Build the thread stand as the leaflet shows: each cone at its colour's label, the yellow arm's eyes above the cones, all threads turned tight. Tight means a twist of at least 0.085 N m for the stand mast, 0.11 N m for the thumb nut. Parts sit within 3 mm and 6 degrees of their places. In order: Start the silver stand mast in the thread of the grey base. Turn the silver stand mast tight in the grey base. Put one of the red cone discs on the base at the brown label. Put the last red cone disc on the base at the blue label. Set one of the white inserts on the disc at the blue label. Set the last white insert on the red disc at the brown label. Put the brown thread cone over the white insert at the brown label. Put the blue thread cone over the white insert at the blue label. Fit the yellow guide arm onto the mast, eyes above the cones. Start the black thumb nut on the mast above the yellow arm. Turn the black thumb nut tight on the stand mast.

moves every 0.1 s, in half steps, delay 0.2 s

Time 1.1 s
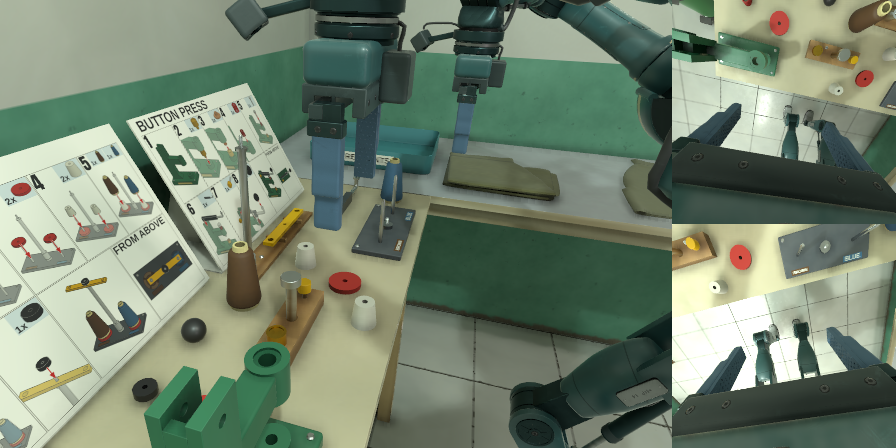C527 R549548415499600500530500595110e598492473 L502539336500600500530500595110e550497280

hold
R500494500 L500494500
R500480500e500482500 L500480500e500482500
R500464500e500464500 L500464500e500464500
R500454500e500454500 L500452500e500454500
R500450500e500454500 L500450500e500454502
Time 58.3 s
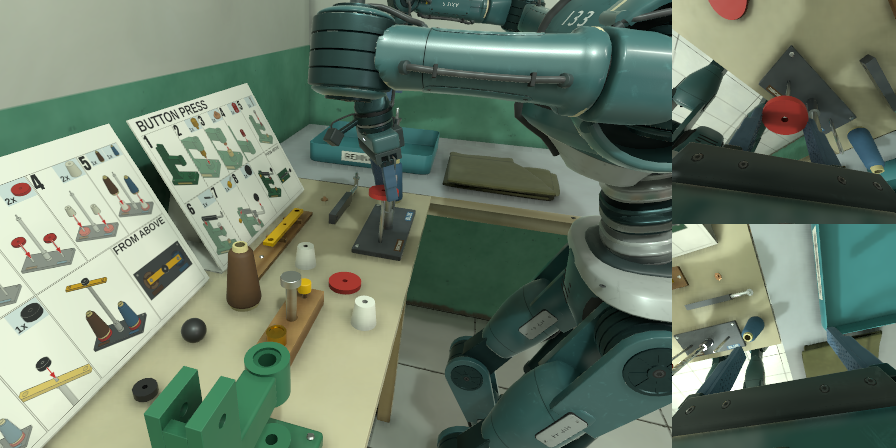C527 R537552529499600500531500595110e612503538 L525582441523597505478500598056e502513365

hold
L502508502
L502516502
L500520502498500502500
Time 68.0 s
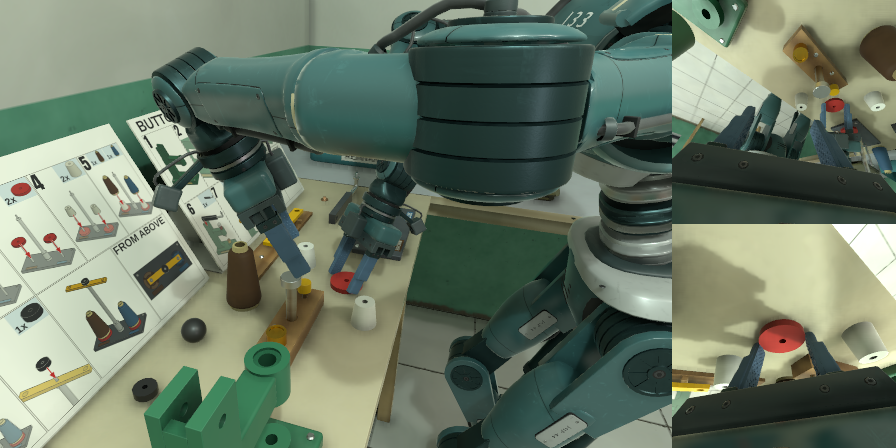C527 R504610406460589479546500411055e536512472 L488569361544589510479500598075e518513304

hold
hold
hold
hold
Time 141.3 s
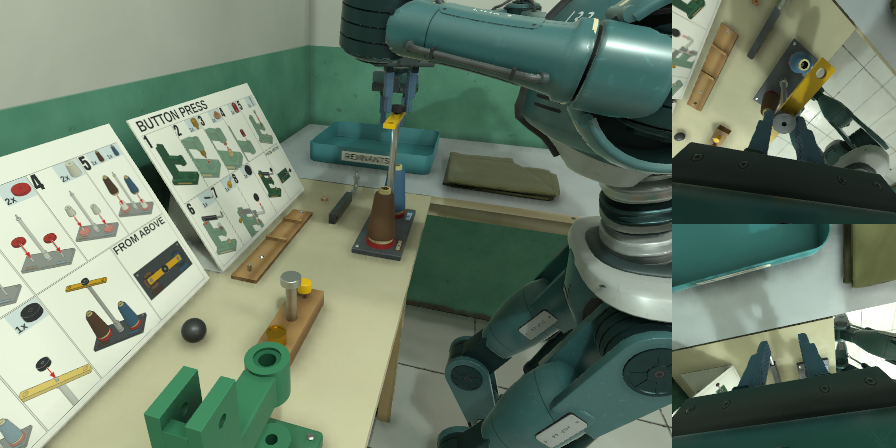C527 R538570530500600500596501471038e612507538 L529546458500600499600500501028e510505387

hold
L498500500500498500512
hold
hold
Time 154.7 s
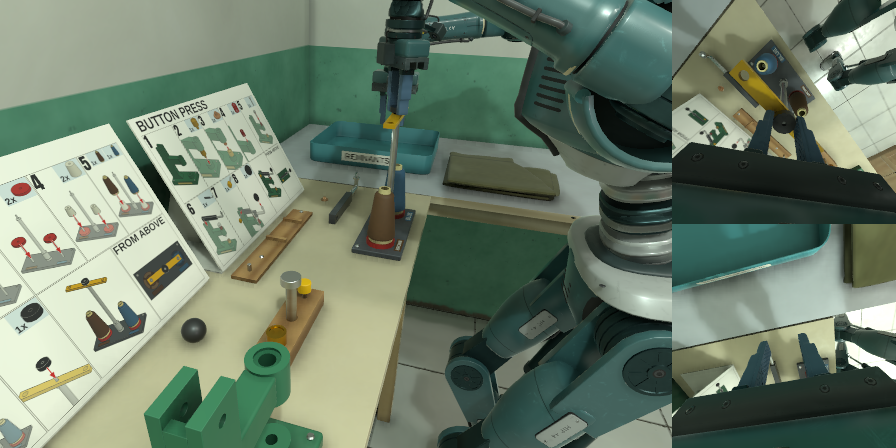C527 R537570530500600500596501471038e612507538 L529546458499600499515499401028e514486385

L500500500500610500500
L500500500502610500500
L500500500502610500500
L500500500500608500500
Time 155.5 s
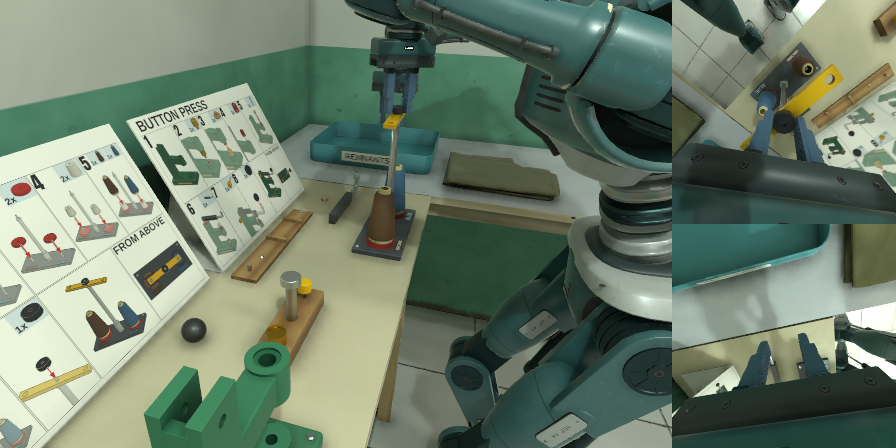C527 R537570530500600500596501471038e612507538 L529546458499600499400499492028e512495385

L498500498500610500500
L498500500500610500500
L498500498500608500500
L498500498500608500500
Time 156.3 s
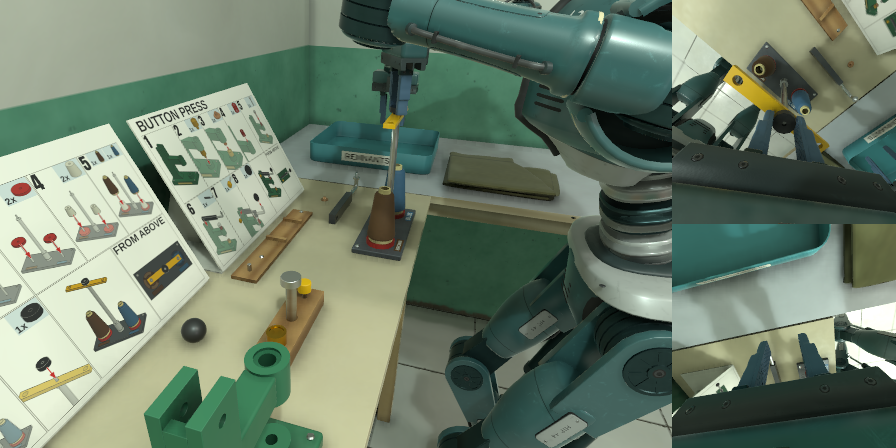C527 R537570530500600500596501471038e612507538 L530546458499600500498500600028e510501386

L498500500500608500500
L498500500500610500500
L498500500500610500500
L498500500500608500500
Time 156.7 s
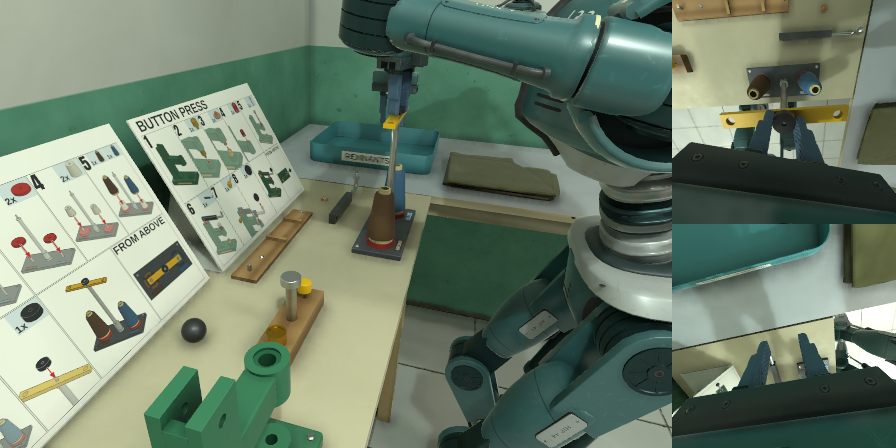C527 R537570530500600500596501471038e612507538 L529547458500600500572501569028e510503386

L498500500500598500500
L498500500500580500500
L498500500500552500500
L498500500500524500500
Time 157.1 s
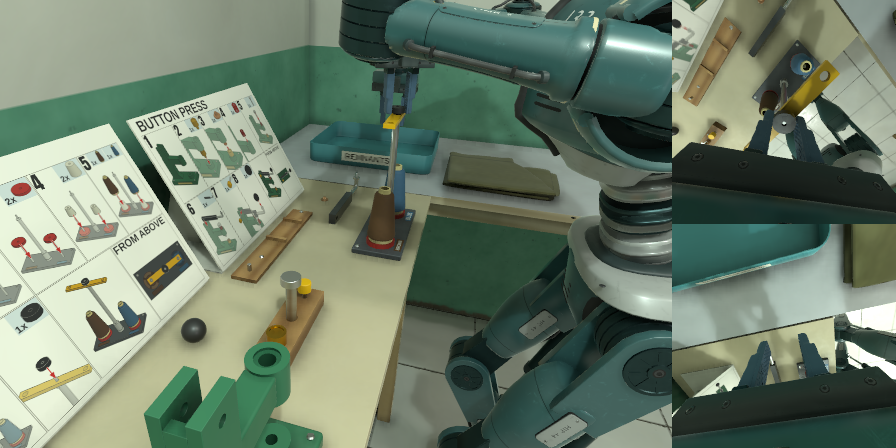C527 R537570530500600500596501471038e612507538 L529547458499600499600501506028e510505387

hold
hold
L498500500500498500512
hold
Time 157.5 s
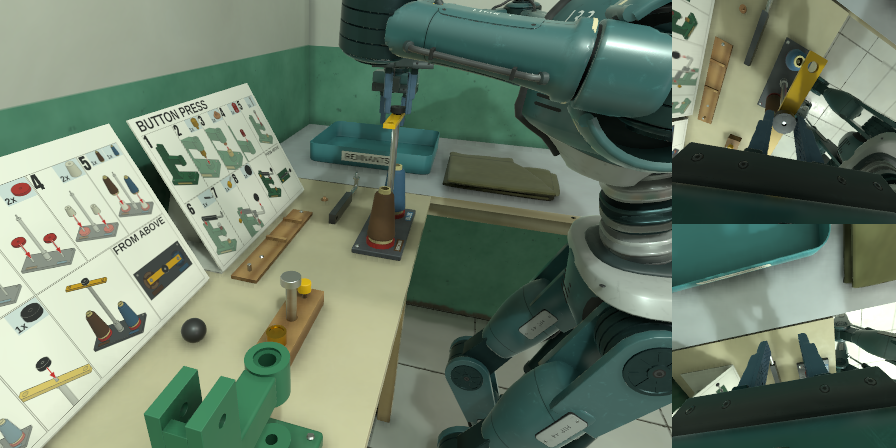C527 R537570530500600500596501471038e612507538 L529547458499600499600501494028e510505387

hold
hold
L502500502500498500500
L500498502500484500500
L500496500500464500500
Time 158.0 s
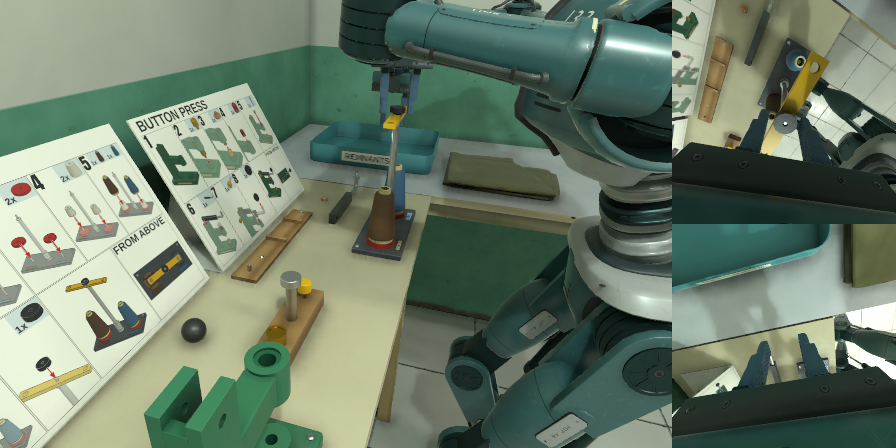C527 R537570530500600500596501471038e612507538 L529547458499600499600501496040e510505387

L500496500500434500500
L500498500500410500500
L500500500500398500500
L500500498500396500500
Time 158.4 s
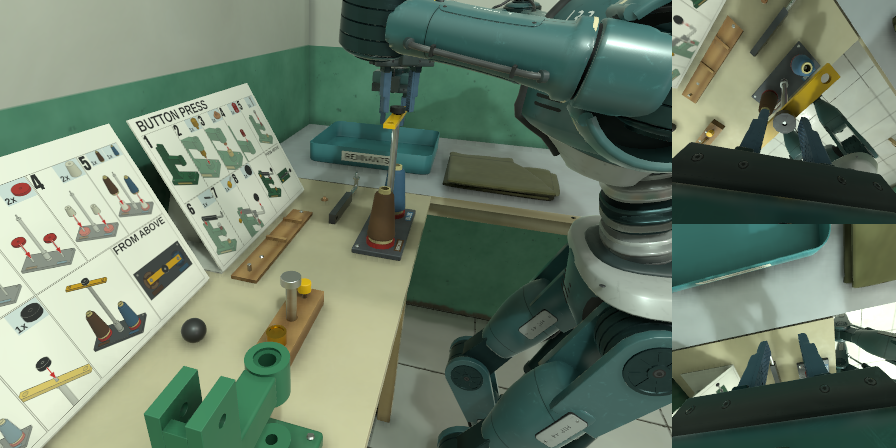C527 R537570530500600500596501471038e612507538 L529546458499600500592501540040e510504387

L500500500500396500500
L500500500500396500500
L500500500500396500500
L500500500500396500500
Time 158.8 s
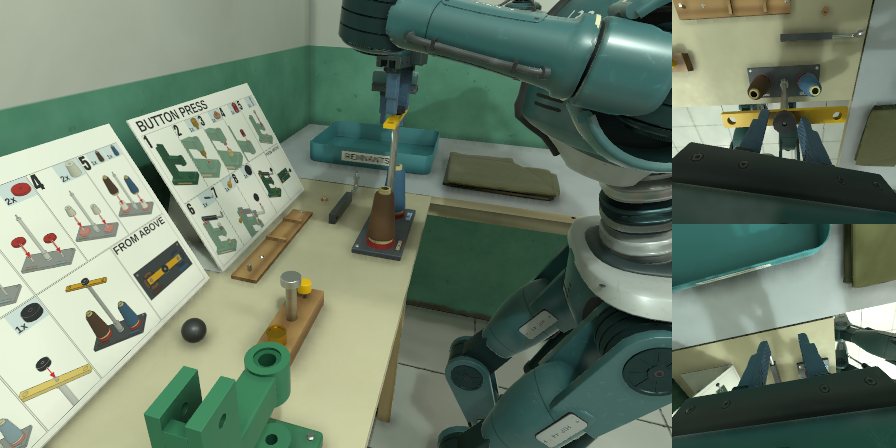C527 R537570530500600500596501471038e612507538 L529546458499600500537501593040e510502386

L500500500500396498500
L500500500500396500500
L500500500500396500500
L502500500500396500500e504480497
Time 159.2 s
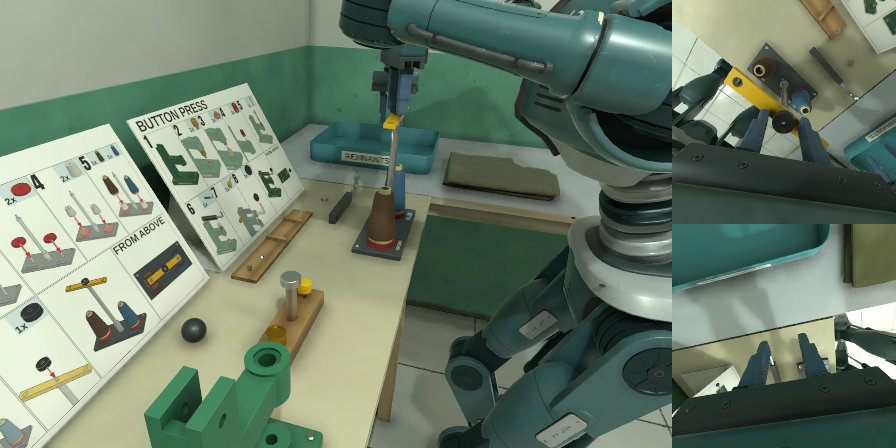C527 R537570530500600500596500471038e612507538 L529546458500600500461500592040e510500386

L500500500500396500500
L500498500500396500500
L500500500500396500500
L500500500500396500500
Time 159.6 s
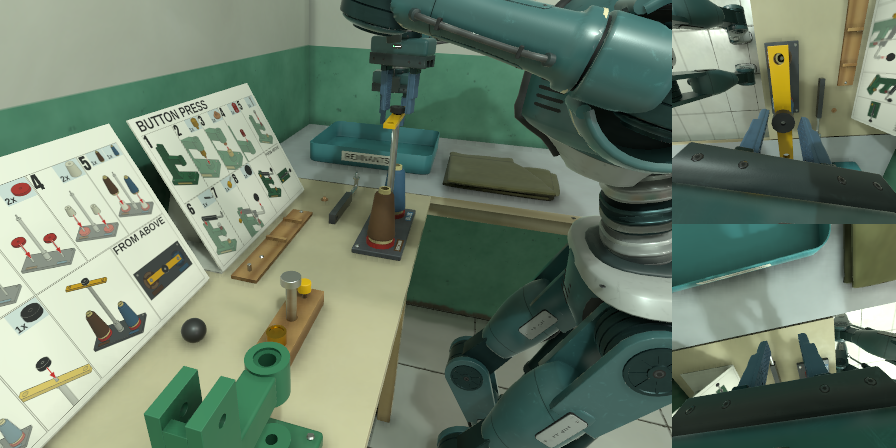C527 R537570530500600500596500471038e612507538 L529546458500600500408500539040e511496385

L500500500500396500500
L500500500500396500500
L500500500500396500500
L500500500498400500500
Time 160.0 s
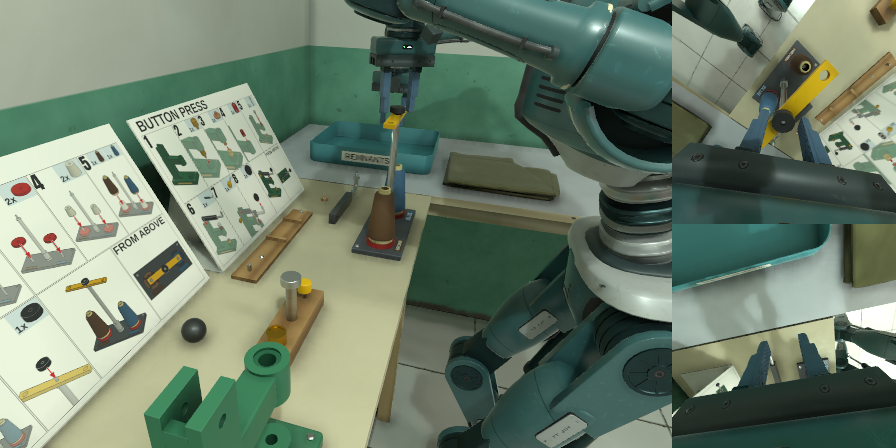C527 R537570530500600500596501471038e612507538 L529546458499600500407499463040e512493385

L500502500500422500500
L500504500500450500500
L500504500500474500500
hold
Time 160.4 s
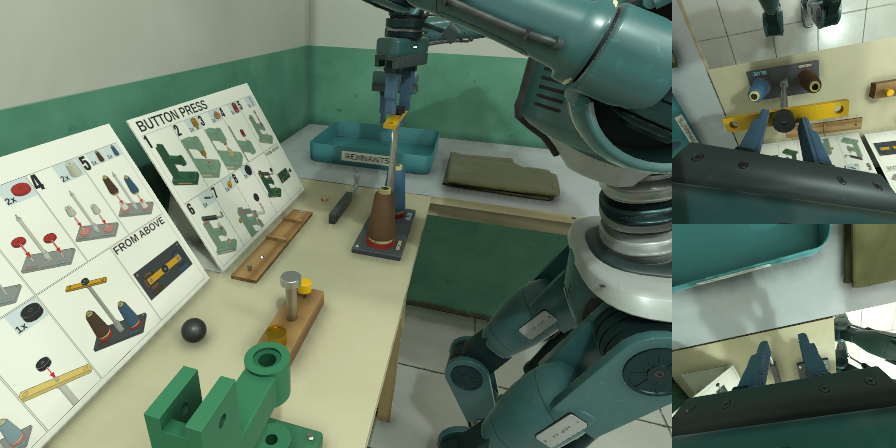C527 R537570530500600500596501471038e612507538 L529546458499600500443499418040e513490385

L500500500
L500500500500502500460
hold
L500500500
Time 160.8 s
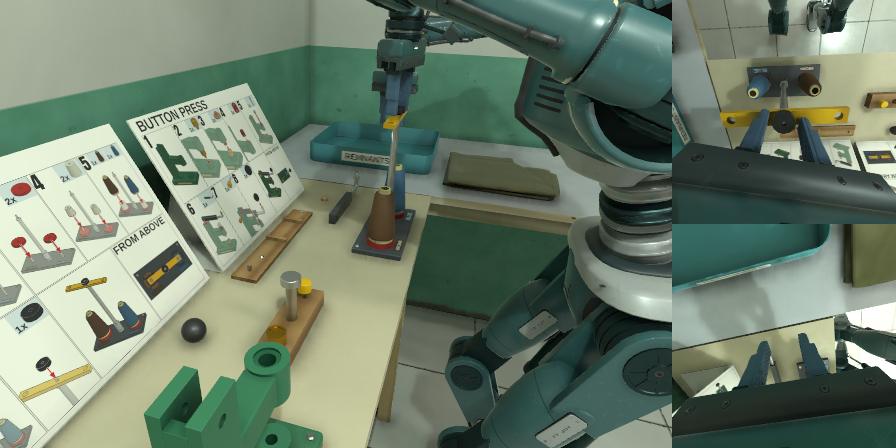C527 R537570530500600500596501471038e612507538 L529547458499600500446499416038e513490385

hold
L500500500500504500500
L500500500500524500500
L500500500500550500500
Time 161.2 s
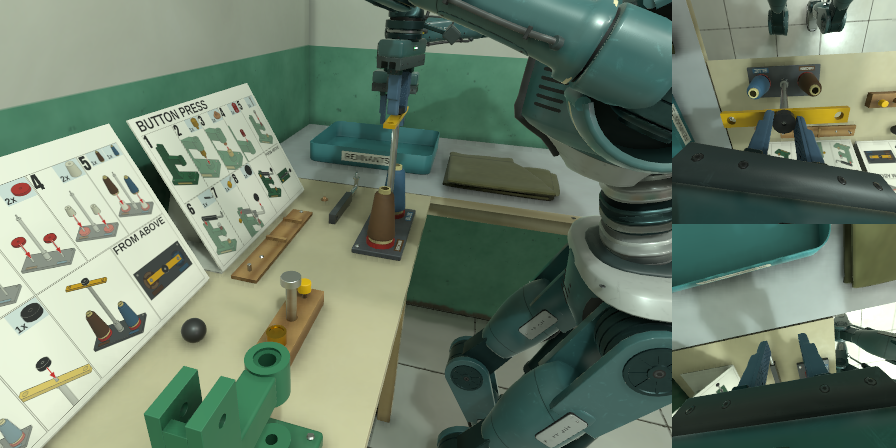C527 R537570530500600500596501471038e612507538 L529547458499600500445499417028e513490385

L500500500500576500500
L500500498500596500500
L500500498500606500500
L498500498500608500500
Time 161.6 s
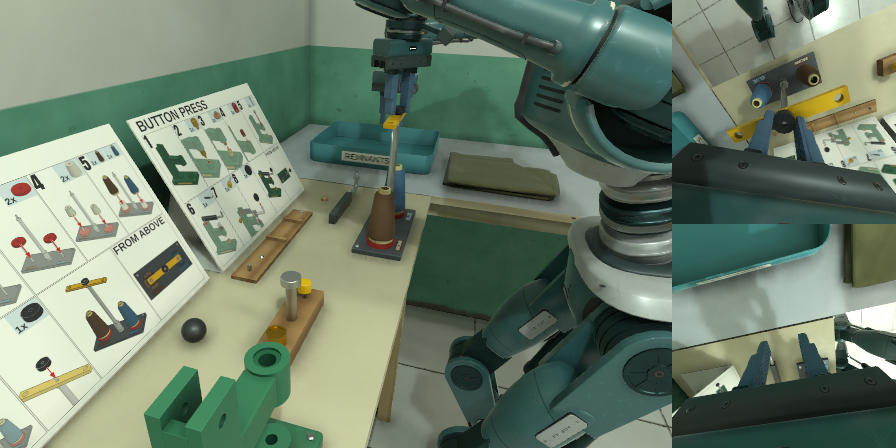C527 R537570530500600500596501471038e612507538 L529547458499600500410499456028e512493385

L498500498500608500500
L498500498500606500500
L498500498500606500500
L498500498500604500500
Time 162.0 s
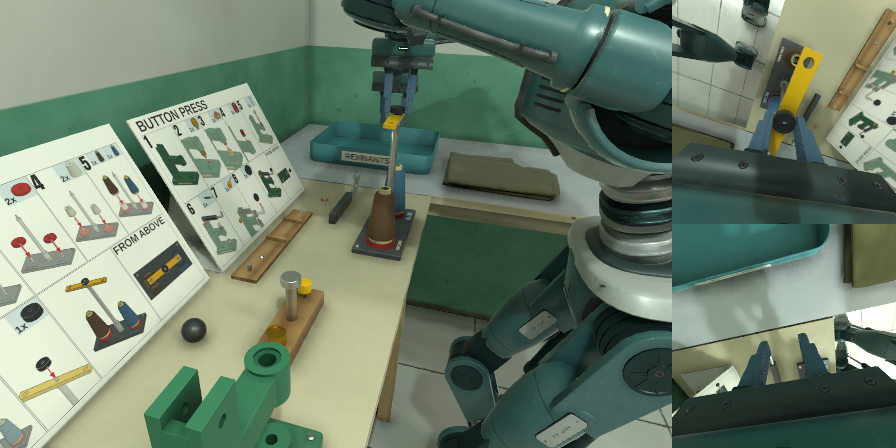C527 R538570530500600500596501471038e612507538 L529547458499600500406499534028e511497385

L498500498500586500500
L498500498500568500500
L498500498500548500500
L498500500500536500500
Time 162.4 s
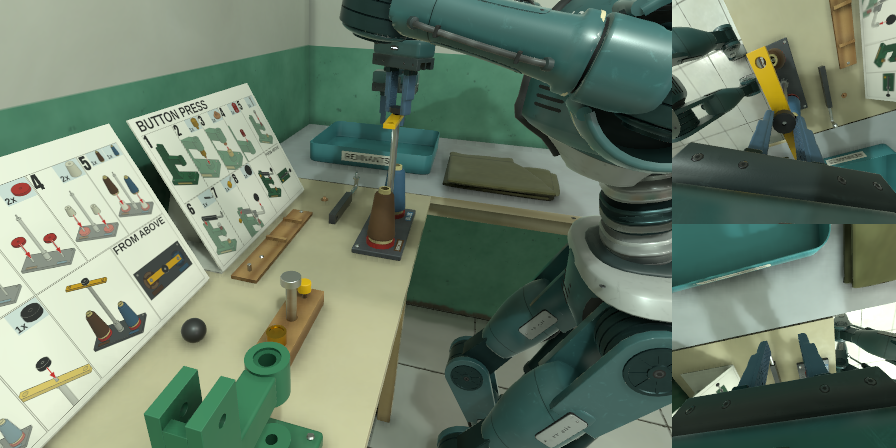C527 R538570530500600500596501471038e612507538 L530547458499600500446500584028e511499386

L498500500500532500500
L498500498500528500500
L496500499500516500500
hold
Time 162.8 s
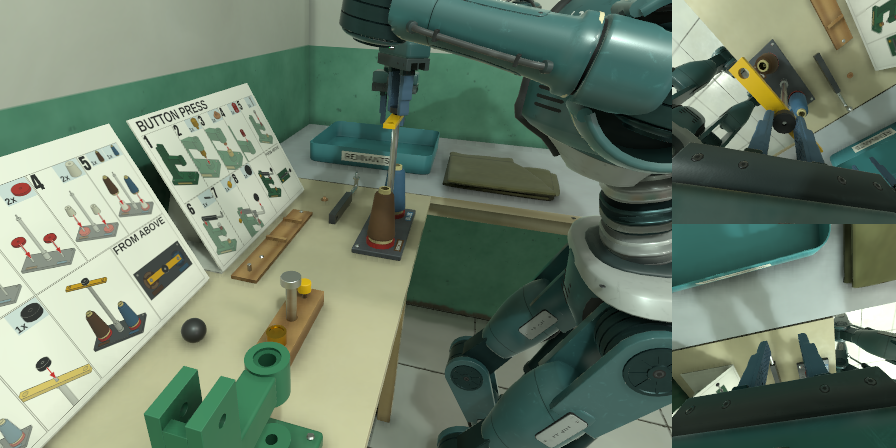C527 R537570530500600500596501471038e612507538 L530547458499600500468500595028e510500386

L498500500500500500500
hold
L496500501500502500500
L496500501500510500500
L498500498500520500500
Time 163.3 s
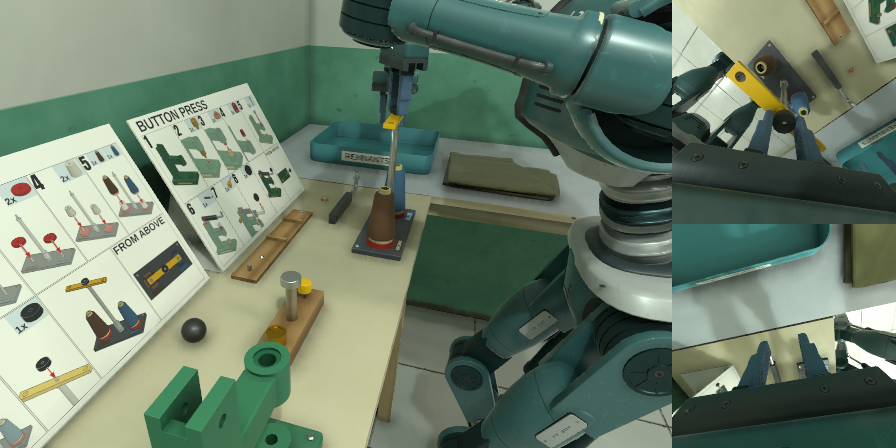C527 R537570530500600500596501471038e612507538 L530547458499600500472500596028e510500386

L498500498500524500500
L496500501500524500500
L496500501500516500500
hold
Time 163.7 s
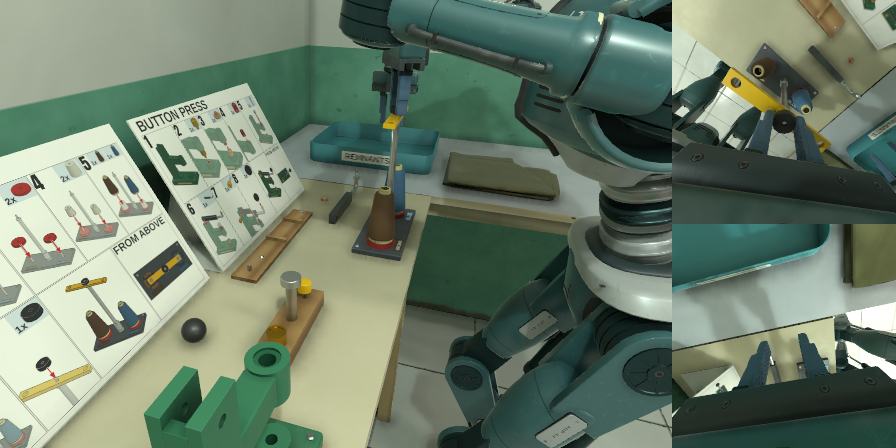C527 R538570530500600500596501471038e612507538 L530547458499600500487500599028e510501386

hold
L498500500
hold
hold
hold
L500500500
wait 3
L500500500500500500518
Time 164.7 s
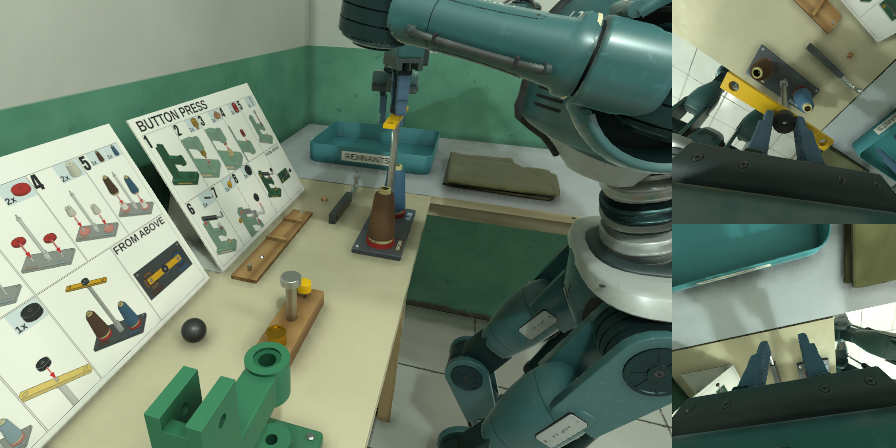C527 R537570530500600500596501471038e612507538 L530547458499600500490500599028e510501386

L498500500
hold
L498500500
hold
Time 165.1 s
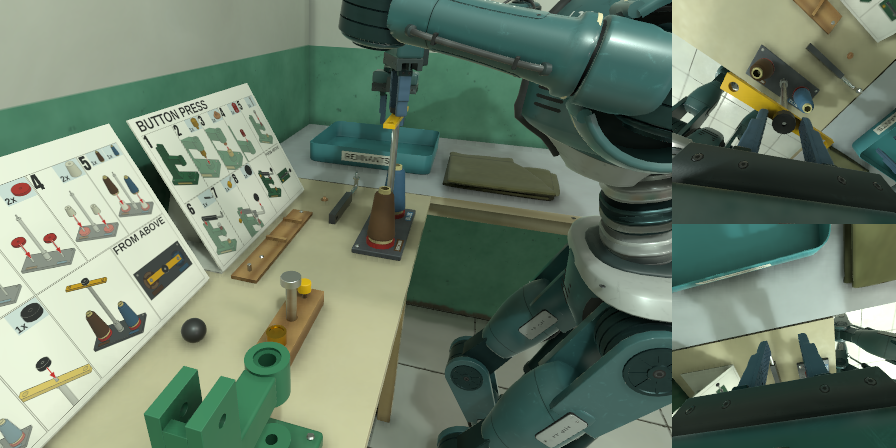C527 R537570530500600500596501471038e612507538 L529547458499600500490500599046e510501386

hold
L500496500500500500534
L500480500
L500462498
L499450494
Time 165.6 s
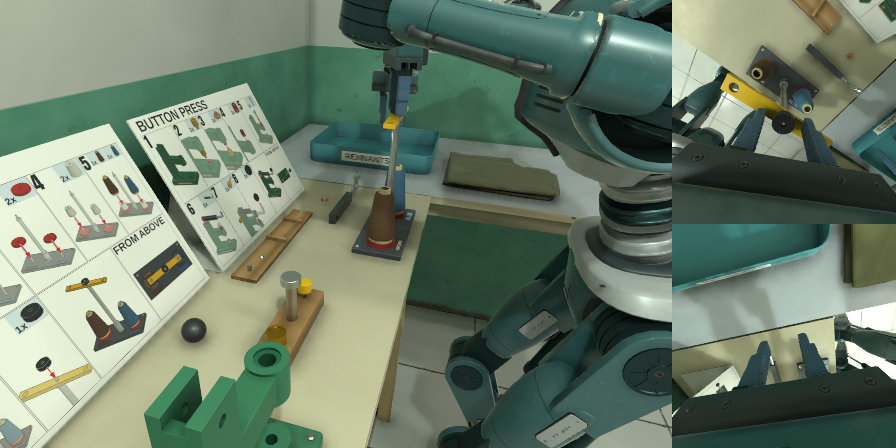C527 R537570530500600500596500471038e612507538 L529545458499600500490500599058e511500386

L498448486
L495456472
L495468456e489474457
L492480439e486468440
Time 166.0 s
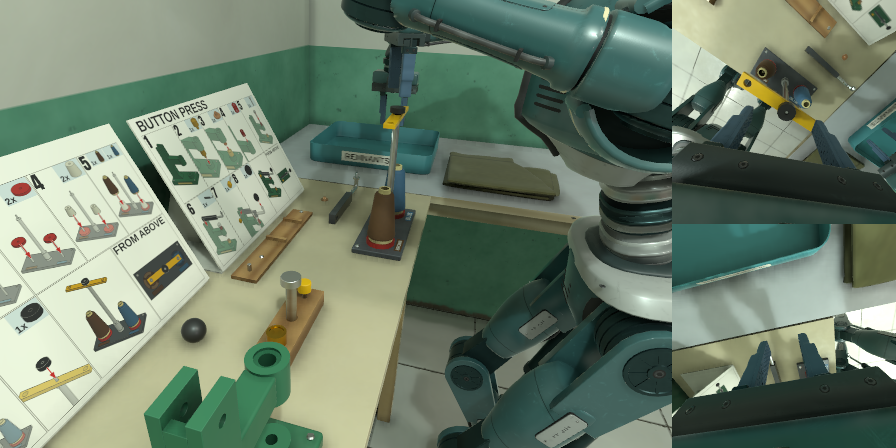C527 R537570530500600500596501471038e612507538 L529535455499600500490500600080e511495383

L491488424e481478426
L488490409
L486490397
L486492395
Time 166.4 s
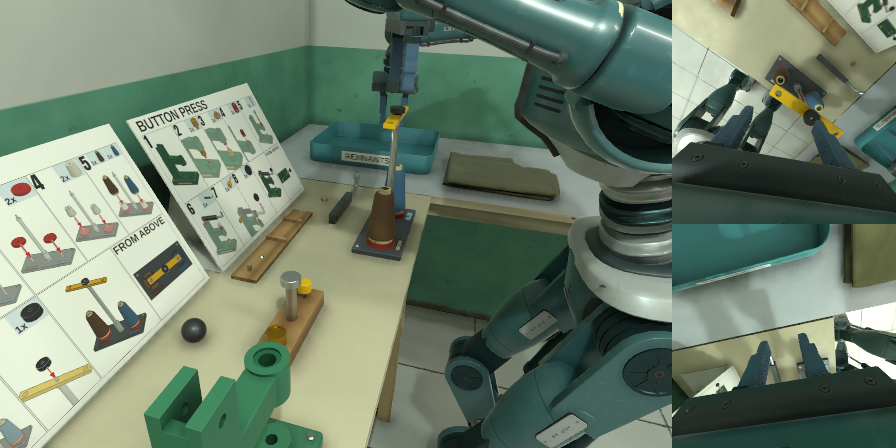C527 R537570530500600500596500471038e612507538 L527531439499600500490500600080e507490368

L487492401
L489494425
L494496450e505490448
L498498476e505488473
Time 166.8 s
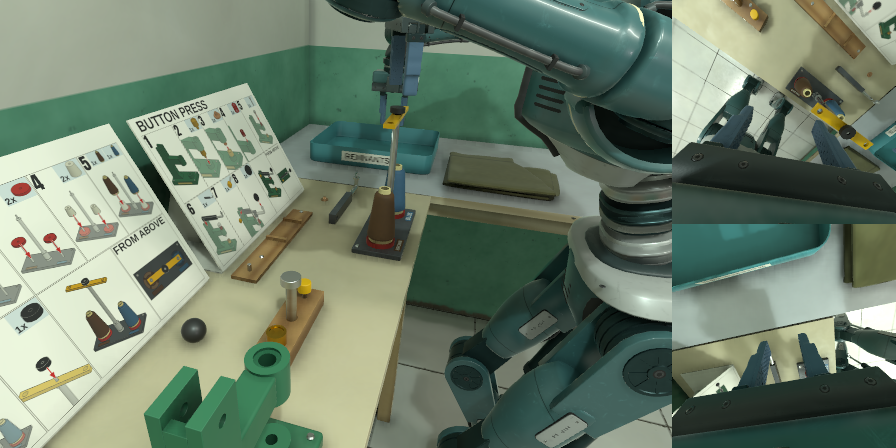C527 R537570529500600500596501471038e612507538 L524529418499600501490499599080e505492348

L499498492e503494491
hold
hold
hold
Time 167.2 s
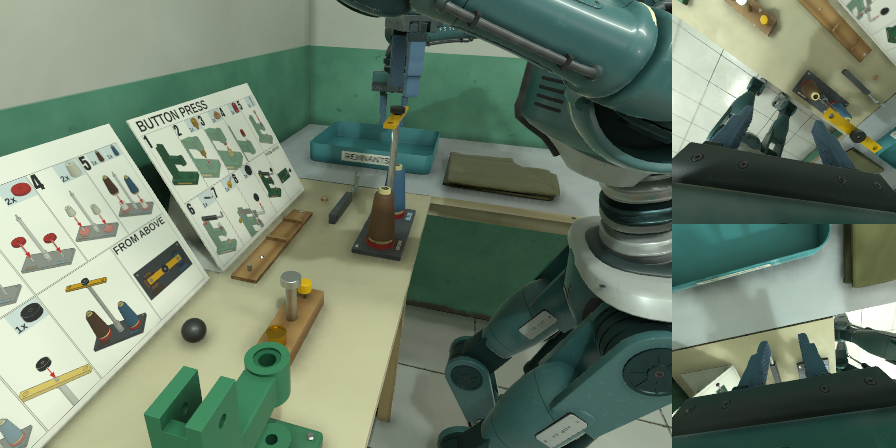C527 R537570530500600500596501471038e612507538 L524529415499600500490500599080e505491344

hold
hold
hold
hold
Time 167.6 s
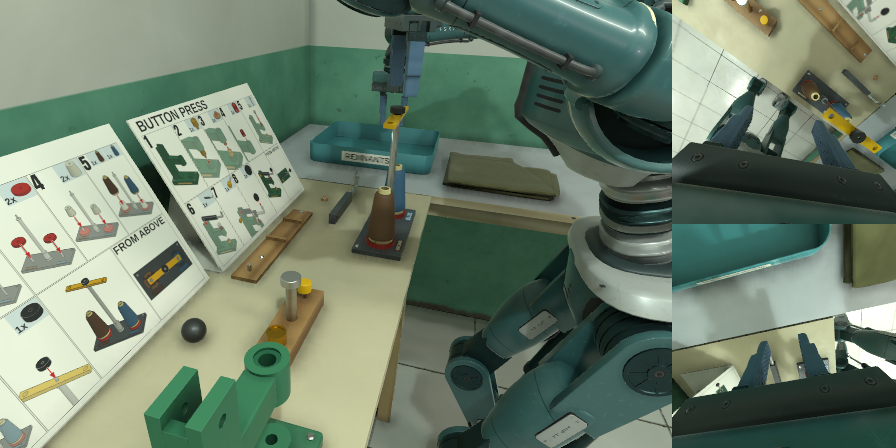C527 R537570530500600500596500471038e612507538 L524529415499600500490500599080e505491344

hold
hold
hold
hold
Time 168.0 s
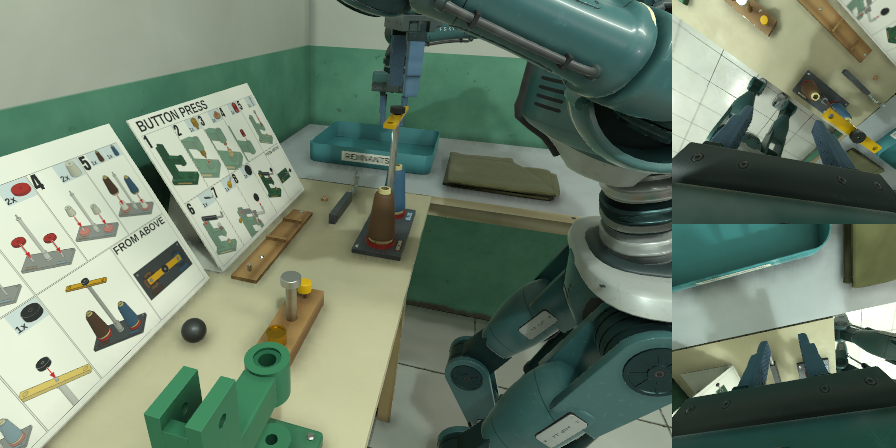C527 R537570530500600500596500471038e612507538 L524529415499600500490500599080e505491344

done
